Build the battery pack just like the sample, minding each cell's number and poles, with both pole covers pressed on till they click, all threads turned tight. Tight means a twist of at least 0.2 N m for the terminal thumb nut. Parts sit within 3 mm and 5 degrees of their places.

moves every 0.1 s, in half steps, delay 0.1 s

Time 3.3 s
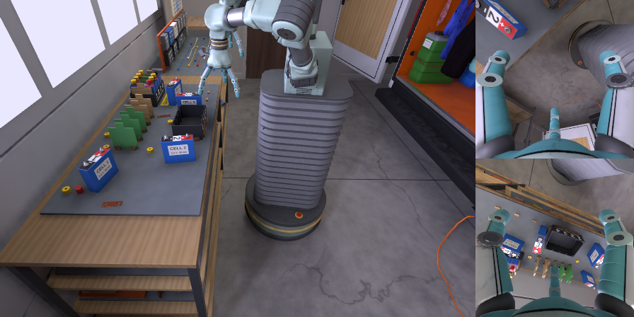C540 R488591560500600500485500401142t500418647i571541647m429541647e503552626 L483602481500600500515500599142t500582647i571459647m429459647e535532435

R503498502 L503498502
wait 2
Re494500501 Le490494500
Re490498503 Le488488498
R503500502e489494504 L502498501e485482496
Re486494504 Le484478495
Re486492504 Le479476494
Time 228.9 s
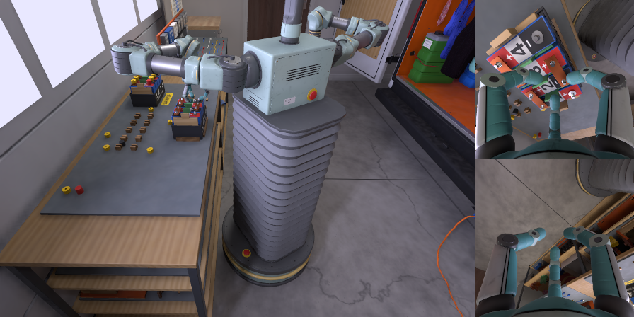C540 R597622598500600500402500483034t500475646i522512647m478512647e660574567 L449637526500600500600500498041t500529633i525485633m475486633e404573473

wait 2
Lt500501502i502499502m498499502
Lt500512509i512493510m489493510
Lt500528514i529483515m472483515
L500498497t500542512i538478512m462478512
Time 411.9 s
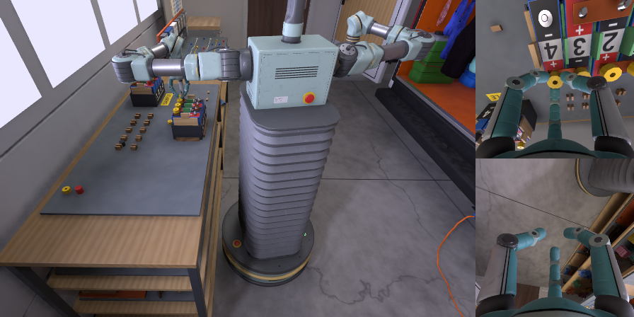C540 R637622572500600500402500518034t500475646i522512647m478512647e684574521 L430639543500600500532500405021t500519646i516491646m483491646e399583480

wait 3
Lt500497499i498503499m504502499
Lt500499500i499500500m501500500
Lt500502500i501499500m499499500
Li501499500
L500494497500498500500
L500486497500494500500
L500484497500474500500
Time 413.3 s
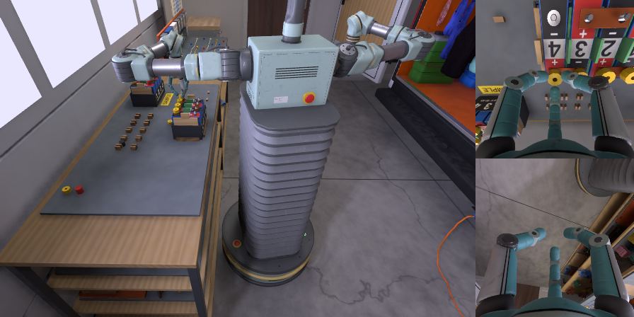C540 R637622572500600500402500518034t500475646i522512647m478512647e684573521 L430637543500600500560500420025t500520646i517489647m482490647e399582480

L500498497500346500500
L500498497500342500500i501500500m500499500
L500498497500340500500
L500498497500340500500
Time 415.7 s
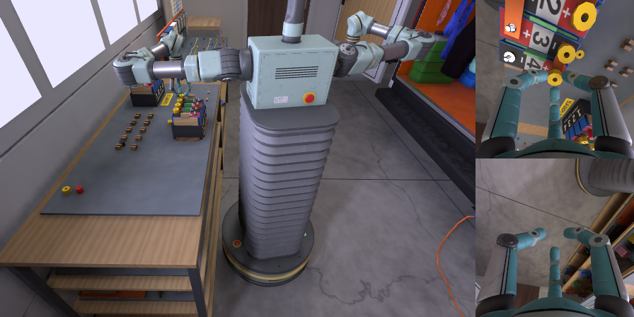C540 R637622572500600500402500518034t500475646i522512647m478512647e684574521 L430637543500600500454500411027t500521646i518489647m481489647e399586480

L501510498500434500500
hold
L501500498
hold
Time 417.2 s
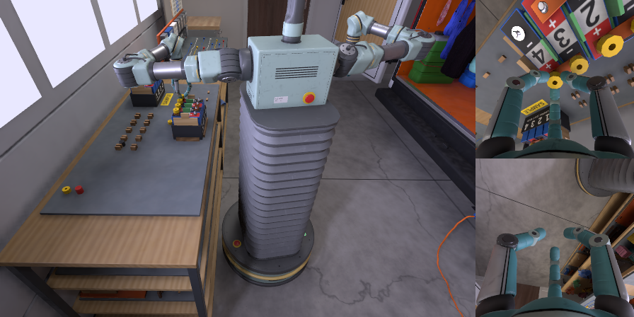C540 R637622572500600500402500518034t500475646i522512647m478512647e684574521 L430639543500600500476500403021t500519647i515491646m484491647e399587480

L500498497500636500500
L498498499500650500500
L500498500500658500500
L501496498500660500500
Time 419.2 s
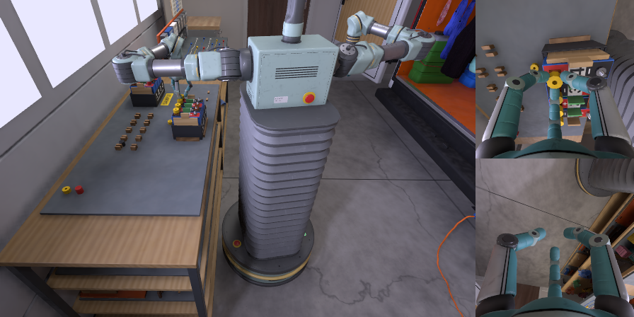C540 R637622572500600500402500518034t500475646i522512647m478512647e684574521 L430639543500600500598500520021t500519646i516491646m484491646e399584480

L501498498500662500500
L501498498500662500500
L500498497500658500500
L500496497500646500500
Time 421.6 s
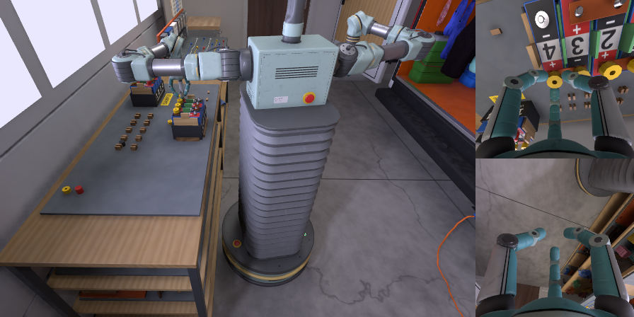C540 R637622572500600500402500518034t500475646i522512647m478512647e684574521 L430638543500600500532500405026t500522647i518490647m482490647e399583480

L500492500500406500500
L501496498500376500500e498496503
L500498497500356500500
L500498497502346501500
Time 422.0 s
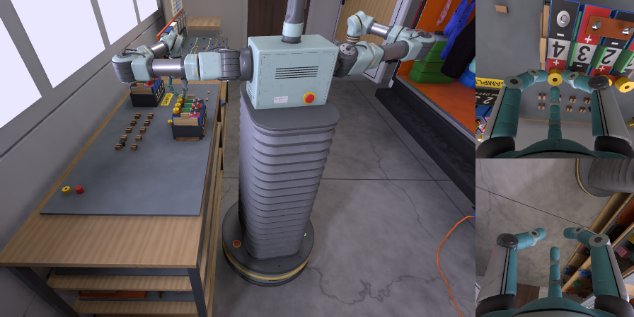C540 R637622572500600500402500518034t500475646i522512647m478512647e684574521 L430637543500600500573500432027t500521647i519490647m482490647e399582480

L500498497500340500500
L501498498500340500500
L501498498500340500500
L501498498500340500500
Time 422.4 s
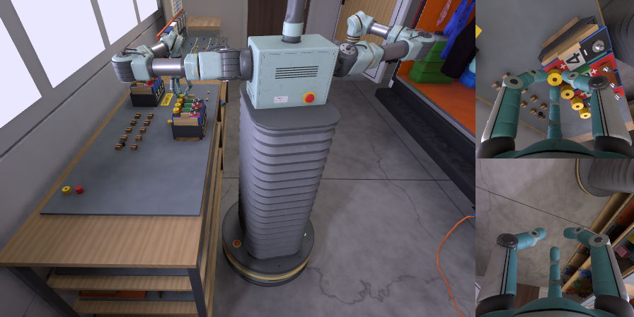C540 R637622572500600500402500518034t500475646i522512647m478512647e684574521 L430637543500600500599500511027t500521647i519490647m482490647e399583480

L500498497500340500500
L500498497502340501500
L500498497502340501500
L501498498500338500500
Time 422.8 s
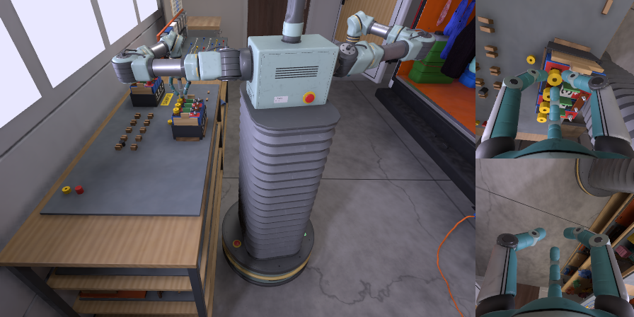C540 R637622572500600500402500518034t500475646i522512647m478512647e684574521 L429637543500600500556500583027t500521647i519490647m482490647e399583480

L501498498500338500500
L501498498500338500500
L500498497500340500500
L500498497500340500500
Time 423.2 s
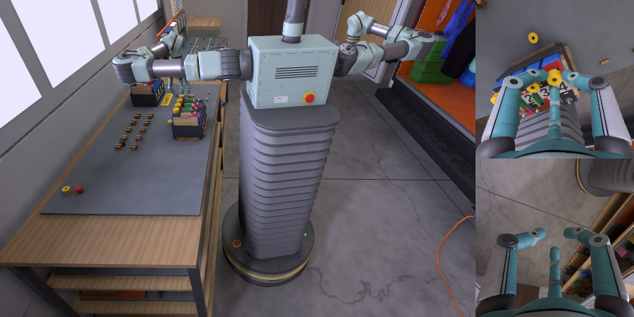C540 R637622572500600500402500518034t500475646i522512647m478512647e684574521 L430637543500600500462500592027t500521647i519490647m482490647e399584480

L500498497500340500500
L501498498500340500500
L501498498500340500500e499500504
L501498498500340500500
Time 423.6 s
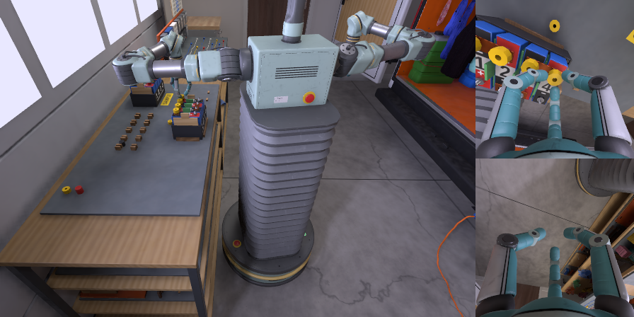C540 R637622572500600500402500518034t500475646i522512647m478512647e684574521 L430637543500600500409500541027t500521647i519490647m482490647e399585480

L500496497500340500500
L500496497500340500500
L500498497500338500500
L500498497500338500500
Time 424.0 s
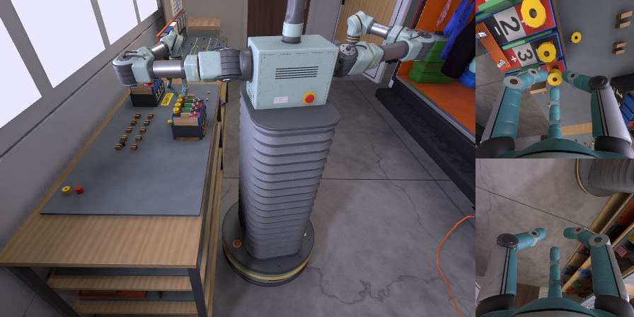C540 R637622572500600500402500518034t500475646i522512647m478512647e684574521 L430637543500600500410500457027t500521647i519490647m482490647e399585480

L501502498500346500500
L501510498500362500500
L501512498500394500500
L500510497500434500500
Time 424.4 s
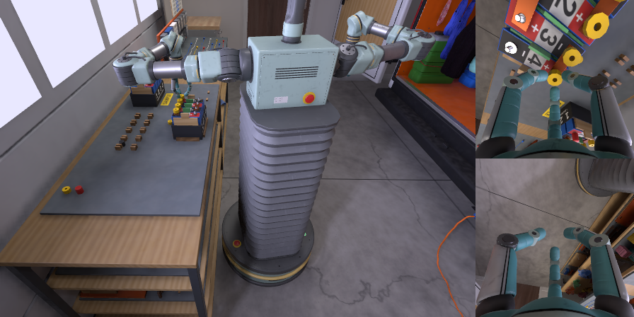C540 R637622572500600500402500518034t500475646i522512647m478512647e684574521 L430639543500600500476500403027t500521647i519490647m482490647e399587480

hold
hold
hold
hold
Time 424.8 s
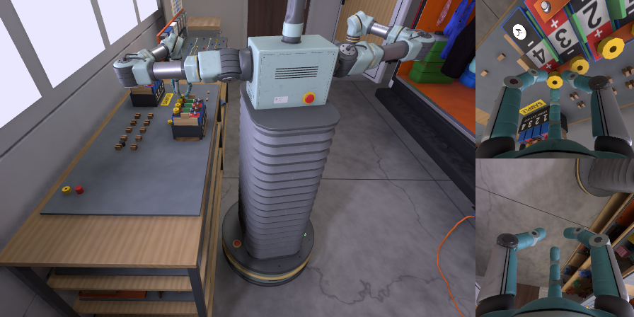C540 R637622572500600500402500518034t500475646i522512647m478512647e684574521 L430639543500600500490500401027t500521647i519490647m482490647e399587480

Lt500496500i496502500m504502500
Lt500495500m505503500
Lt500495500i495502500
Lt500498499i497501499m503502498
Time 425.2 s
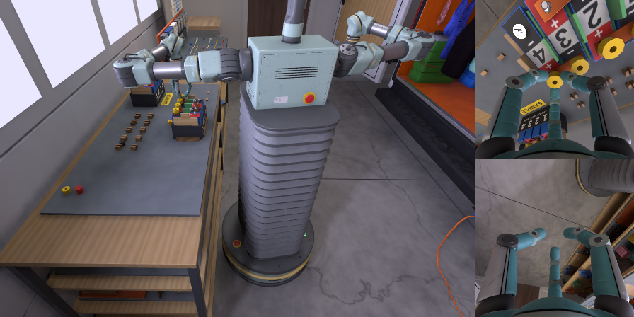C540 R637622572500600500402500518034t500475646i522512647m478512647e684574521 L430639543500600500490500401023t500519647i517490648m483490648e399587480

Lt500495497i493504496m507504495
Lt500492496i489506494m512507493
L501498498500506500500t500491496i489507494
L501498498502534501500
L500498497502570501500
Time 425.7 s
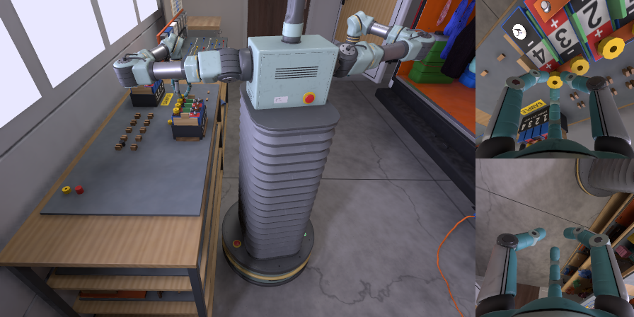C540 R637622572500600500402500518034t500475646i522512647m478512647e684574521 L430639543500600500486500401021t500518646i516491646m484491646e399587480

L500498497502608501500
L500498497500636500500
L500498497500650500500
L500498497500658500500
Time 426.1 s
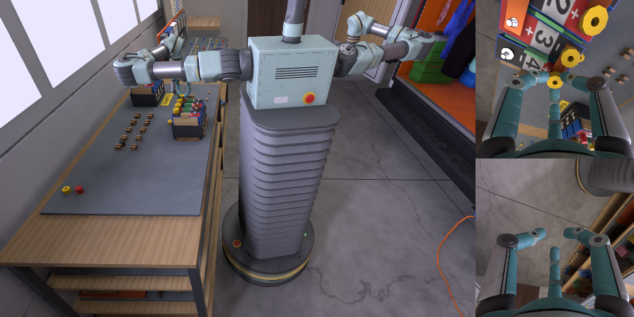C540 R637622572500600500402500518034t500475646i522512647m478512647e684574521 L430639543500600500429500429021t500518646i516490646m484491646e399586480

L500498497500660500500
L501498498500662500500
L501498498500662500500
L501498498500662500500
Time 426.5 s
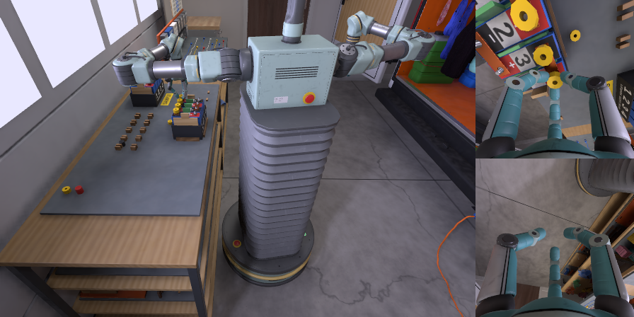C540 R637622572500600500402500518034t500475646i522512647m478512647e684574521 L430639543500600500402500519021t500518646i516490646m484491646e399585480

L501496498500662500500
L501498498502662501500
L501498498502662501500
L500498497502662501500
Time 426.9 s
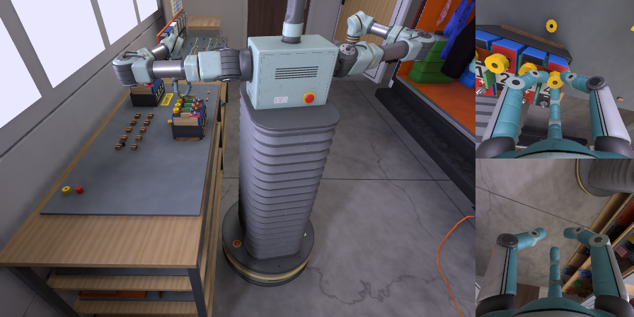C540 R637622572500600500402500518034t500475646i522512647m478512647e684574521 L430639543500600500443500582021t500518646i516490646m484491646e399585480

L500498497500662500500
L501496498500662500500i491508495
L501498498500662500500
L501498498500662500500
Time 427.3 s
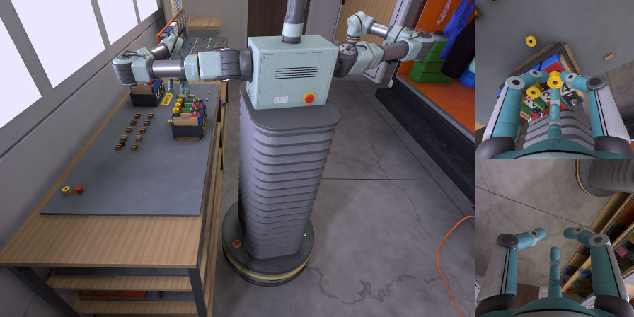C540 R637622572500600500402500518034t500475646i522512647m478512647e684574521 L430640543500600500527500596021t500518646i516491646m484491646e399584480

L501498498500662500500
L501498498500662500500
L501496498500662500500
L501496498500662500500
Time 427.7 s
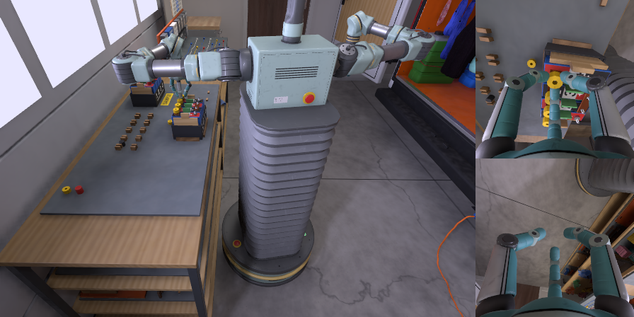C540 R637622572500600500402500518034t500475646i522512647m478512647e684574521 L430640543500600500591500541021t500518646i516491646m484491646e399584480

L501498498500662500500
L501498498500662500500
L501498498500662500500
L500498497500660500500
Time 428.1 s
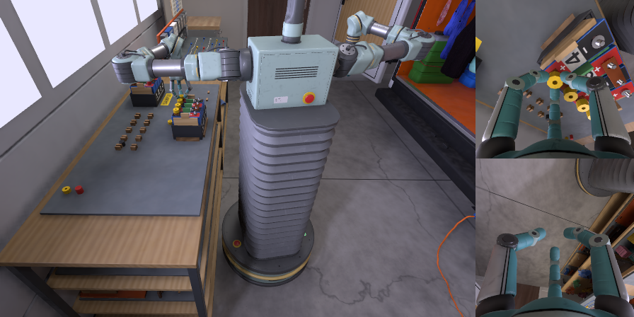C540 R637622572500600500402500518034t500475646i522512647m478512647e684574521 L430640543500600500590500456021t500518646i516491646m484491646e399583480

L500498497500648500500
L500498497500628500500
L500496497500588500500
hold
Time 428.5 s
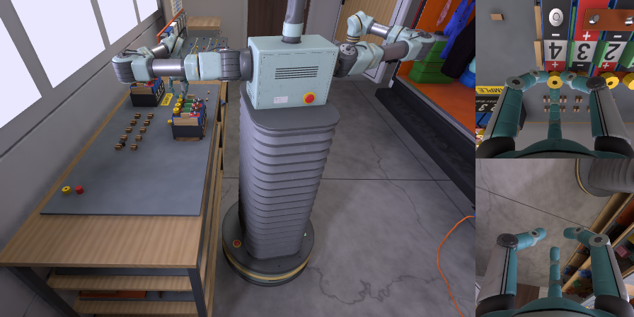C540 R637622572500600500402500518034t500475646i522512647m478512647e684574521 L430640543500600500538500408021t500518646i516491646m484491646e399583480

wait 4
Lt500496498i495504498m505503498
Lt500499500i499500500m501500500
Lt500502500i501499500m499499500
Lt500502500i502499500m498499500
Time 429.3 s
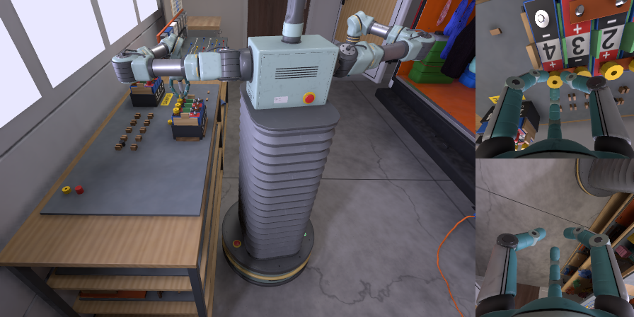C540 R637622572500600500402500518034t500475646i522512647m478512647e684574521 L430639543500600500531500405024t500520647i518490647m483490647e399583480

hold
L501498498
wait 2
L501494498502498501500
L500486497502494501500
L500484497500476500500
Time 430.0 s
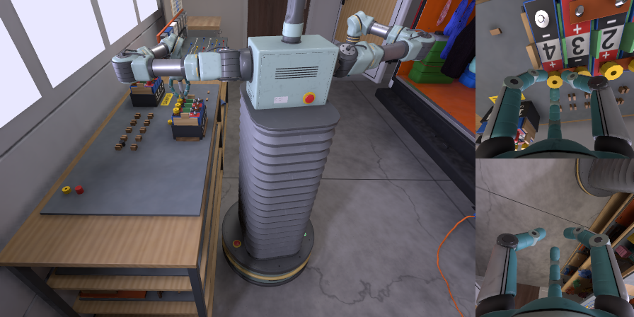C540 R637622572500600500402500518034t500475646i522512647m478512647e684574521 L430639543500600500531500405026t500521647i519489647m482489647e399583480

L500486497500446500500
L501492498500414500500
L501496498500384500500e498496503
L501498498500366500500
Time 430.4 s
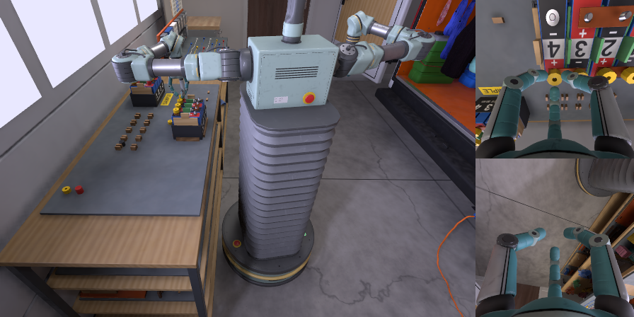C540 R637622572500600500402500518034t500475646i522512647m478512647e684574521 L430638543500600500564500423026t500521647i519489647m482489647e399583480

L500498497501356498500
L500498497500354500500
L500498497500352500500
L501498498500352500500
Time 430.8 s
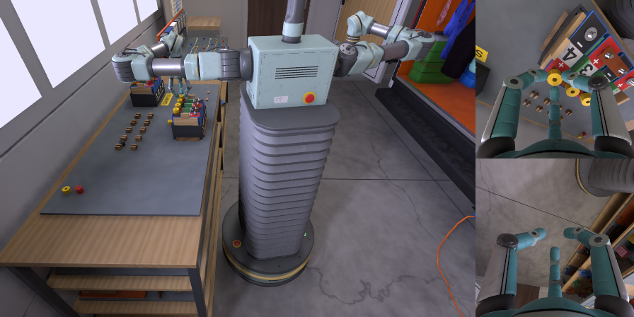C540 R637622572500600500402500518034t500475646i522512647m478512647e684574521 L430638543500600500598500481026t500521647i519489647m482489647e399583480

L501498498502352501500
L501498498500352500500
L500498497500352500500
L500498497500350500500
